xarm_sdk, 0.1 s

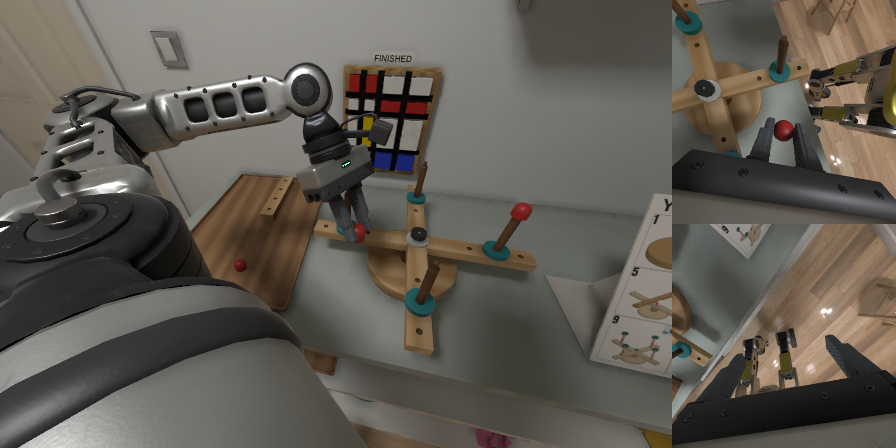R 362 -178 269, 0 0 -100, 0 -100 0, 110. L 309 258 207, 5 -46 -88, -99 -11 0, 26. Base. Head 49 41. Camera 95 64 470, 49 57 -66, 76 -65 0
right.set_servo_cartesian([362.5, -178.2, 268.8, -180.0, -0.1, 0.0])
right.set_gripper_position(850)
left.set_servo_cartesian([308.7, 258.4, 207.4, 179.9, -27.8, -83.5])
left.set_gripper_position(203)
base.move(0.0, 0.0, 0.0)
head.move(49.2, 41.3)

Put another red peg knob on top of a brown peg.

right.set_servo_cartesian([362.6, -178.3, 268.7, -179.9, 0.0, 0.0])
left.set_servo_cartesian([320.6, 213.2, 223.3, 180.3, -28.1, -92.2])
left.set_gripper_position(0)
